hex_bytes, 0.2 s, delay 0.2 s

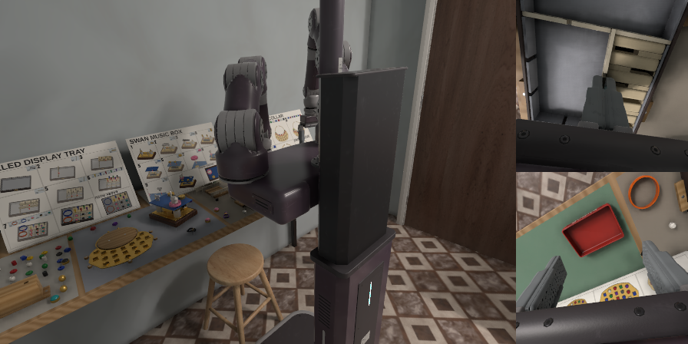R 222 320 1161, 0 100 1, -93 0 -36, 94. L -5 457 1035, -2 100 -3, -62 1 78, 3. Base. Camera 497, -3 36 93, 100 7 0

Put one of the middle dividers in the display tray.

8008008008008008000007F880080980B83A7FFFFF800800800
